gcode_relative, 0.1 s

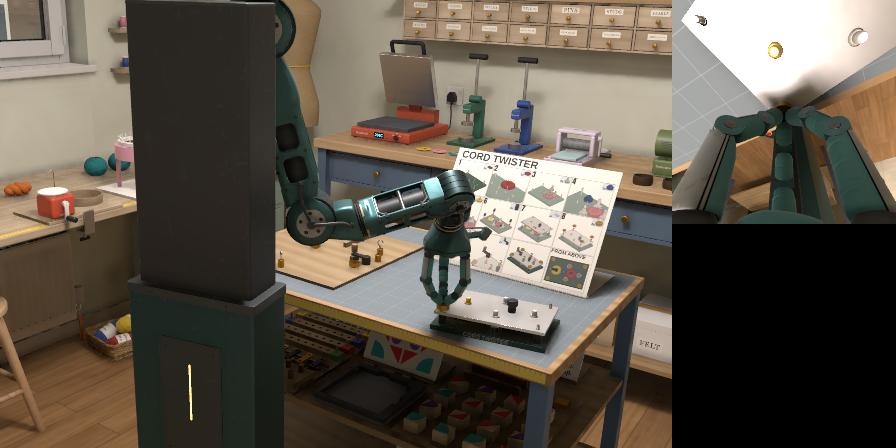R 295 -285 71, -1 0 -100, -94 -33 1, 5, tips 0 -11 152, 10 6 153, -9 5 153. Base. Camera -1104 -643 651, 88 37 -29, 40 -92 2

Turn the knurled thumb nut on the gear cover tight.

G91 G1 X-0.4 Y0.0 Z-1.7 A0.0 B0.4 C-9.5 S5.7
